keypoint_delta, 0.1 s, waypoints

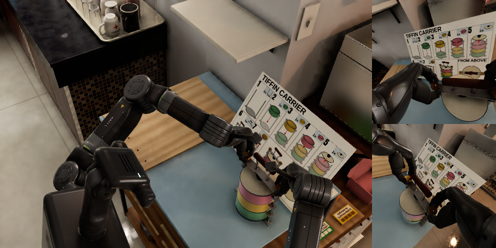R 276 890 592, -26 96 13, 44 0 90, 19, tips 15 29 124, 24 62 125, 6 65 125, -10 41 65, -22 40 59. L 195 893 711, 26 96 -13, -44 0 -90, 18, tips 15 -30 124, 24 -63 125, 6 -64 125, -10 -41 63, -21 -39 57. Base. Camera 1088, 1 73 69, 100 -1 0

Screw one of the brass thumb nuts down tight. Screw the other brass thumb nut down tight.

R491500488516499543519499503t501514496i499494498m500492497r500500495l501501497 L509499513480501494483501455t501486496i499507498m500508497r500500496l501499498 B500500500
